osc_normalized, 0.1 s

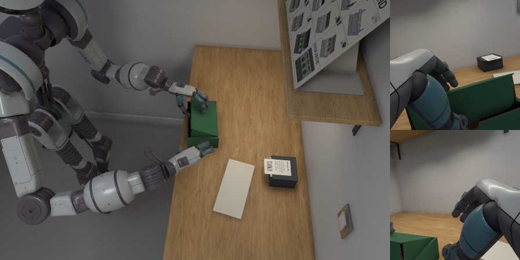R 717 -92 1033, 14 78 -61, 84 23 49, 61, tips 21 17 153, 30 98 155, 6 98 155. L 639 141 975, 52 -28 -81, -85 -25 -46, 63, tips 21 -17 153, 30 -99 154, 5 -101 155. Base. Camera 916 -831 2220, -16 56 -81, 96 28 0

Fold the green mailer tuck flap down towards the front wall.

[-0.003, 0.001, 0.001, 0.000, 0.000, 0.000, -0.02, 0.000, 0.000, 0.000, 0.000, 0.000, 0.000, 0.000, 0.000, 0.000, 0.000, 0.000, 0.000, 0.000, 0.000, 0.000, 0.00, 0.000, 0.000, 0.000, 0.000, 0.000, 0.000, 0.006, 0.008, -0.004, 0.000, 0.000, 0.000]
